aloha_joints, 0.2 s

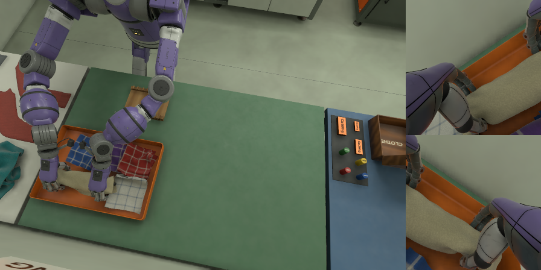R joints 93 23 -68 59 39 -51 42, 723 -140 26, 9 3 -100, 100 0 9, 58, tips 15 8 124, 21 81 126, 4 83 125, -13 85 122. L joints 96 8 -74 49 35 -53 51, 723 25 27, 9 -4 -100, -100 0 -9, 61, tips 15 -9 124, 21 -84 126, 4 -85 126, -13 -84 122. Torso joints 400. Base. Camera 805 435 971, -37 -5 -93, -18 98 2
[1.679, 0.138, -1.291, 0.858, 0.607, -0.920, 0.896, 0.63, 0.015, -0.009, 0.124, 0.021, -0.084, 0.126, 0.004, -0.085, 0.126, -0.013, -0.084, 0.122, 1.618, 0.404, -1.195, 1.025, 0.680, -0.886, 0.738, 0.61, 0.015, 0.008, 0.124, 0.021, 0.081, 0.126, 0.004, 0.083, 0.125, -0.013, 0.085, 0.122, 0.400, 0.000, 0.000, 0.000]

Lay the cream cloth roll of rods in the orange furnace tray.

[1.682, 0.129, -1.289, 0.837, 0.610, -0.911, 0.887, 0.63, 0.015, -0.008, 0.124, 0.021, -0.085, 0.126, 0.004, -0.084, 0.125, -0.013, -0.085, 0.122, 1.622, 0.394, -1.194, 1.003, 0.684, -0.879, 0.727, 0.63, 0.015, 0.008, 0.124, 0.021, 0.084, 0.125, 0.004, 0.084, 0.125, -0.012, 0.085, 0.121, 0.400, 0.000, 0.000, 0.000]
